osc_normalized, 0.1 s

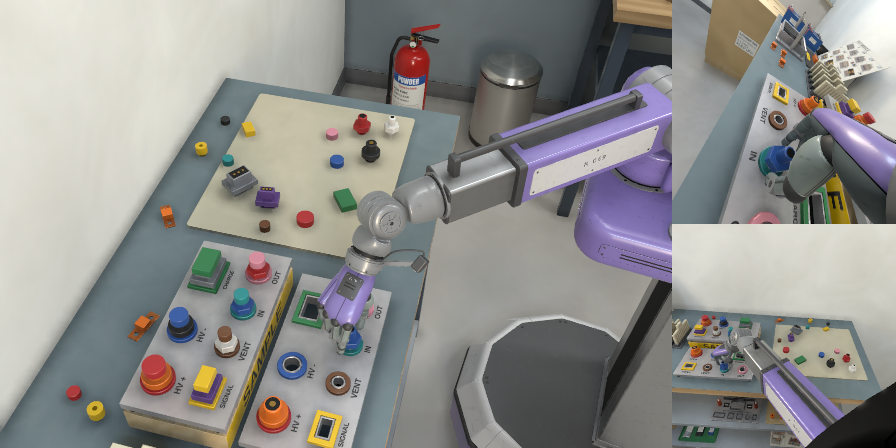R 467 529 55, 1 -2 -100, 19 98 -1, 25, tips 16 17 122, 15 78 123, 6 36 87, -9 31 79, -18 32 70. Base. Camera 230 1204 1086, 25 -64 -72, -93 -38 1

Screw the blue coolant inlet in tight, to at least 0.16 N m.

[0.000, -0.002, -0.003, -0.003, 0.005, 0.328, 0.46, 0.000, 0.000, 0.000, 0.000, 0.000, 0.000, 0.000, 0.000, 0.000, 0.000, 0.000, 0.000, 0.000, 0.000, 0.000, 0.000, 0.000, 0.000]
